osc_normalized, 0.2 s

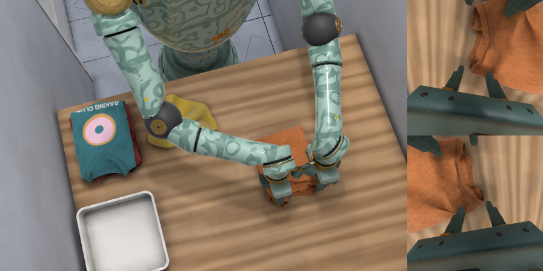R 593 -88 69, 26 -1 -96, 93 -28 26, 50. L 622 28 66, 24 -7 -97, -93 27 -25, 50. Base. Camera 630 -334 1302, -22 12 -97, 52 86 -1

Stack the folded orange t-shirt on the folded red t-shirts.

[-0.133, 0.048, 0.123, -0.017, -0.004, 0.000, 0.09, -0.022, 0.111, 0.144, 0.011, -0.050, 0.042, 0.09, 0.000, 0.000, 0.000]
